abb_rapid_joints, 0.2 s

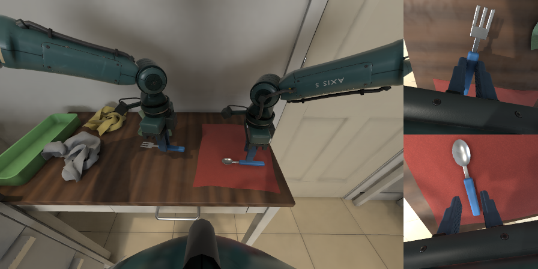R joints 119 31 -129 105 -69 63 156, 444 -146 904, 0 0 -100, 100 -9 0, 30. L joints 122 25 -127 102 116 -65 142, 450 112 935, 1 0 -100, 98 -17 1, 15. Torso joints 344. Base. Head 0 42. Camera 113 0 1278, 74 0 -67, 0 -100 0
T_ROB_R: MoveAbsJ [119.1,30.5,-128.9,105.0,-69.3,63.3,155.9], vmax, fine, tool0;
T_ROB_R: g_MoveTo 30.2;
T_ROB_L: MoveAbsJ [121.8,25.1,-126.6,101.9,115.7,-65.1,141.7], vmax, fine, tool0;
T_ROB_L: g_MoveTo 15.2;
Set_torso [343.6];
Set_base [0.0,0.0,0.0];
Set_head [0.0,41.9];

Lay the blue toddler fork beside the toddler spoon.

T_ROB_R: MoveAbsJ [119.3,31.9,-128.9,105.8,-69.9,63.8,152.2], vmax, fine, tool0;
T_ROB_L: MoveAbsJ [121.7,24.4,-126.4,101.5,115.9,-65.1,142.6], vmax, fine, tool0;
T_ROB_L: g_MoveTo 11.5;
Set_base [0.1,0.2,0.0];
